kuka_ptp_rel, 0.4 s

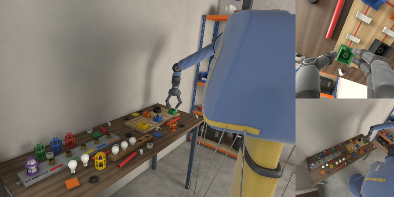R joints 74 99 -108 106 -55 -8 101, 379 -770 98, 2 -1 -100, 100 -10 2, 42, tips 0 -33 177, 15 32 178, -15 32 178. Torso joints 911. Base. Camera 239 964 744, 21 -92 -32, -97 -23 5

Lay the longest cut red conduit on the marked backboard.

PTP_REL {A1 -3.01, A2 -0.08, A3 2.48, A4 3.43, A5 -0.27, A6 -1.28, A7 -26.94}
GRIP(23.4)
SET_thumb({thumb_x 0.0, thumb_y 10.2, thumb_z -3.7})
SET_index({index_x 0.0, index_y -6.9, index_z -1.8})
SET_middle({middle_x 0.0, middle_y -6.7, middle_z -1.8})
